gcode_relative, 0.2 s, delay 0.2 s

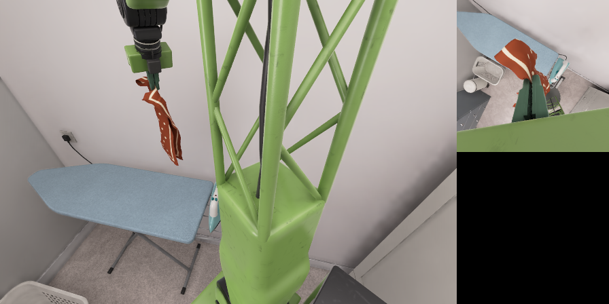R 604 -134 1505, 34 -8 -94, -24 -97 0, 2. Base. Camera 1 134 1749, 55 -55 -63, -71 -71 0

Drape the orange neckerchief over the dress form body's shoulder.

G91 G1 X0.0 Y-0.2 Z19.2 A0.0 B0.0 C0.0 S0.0
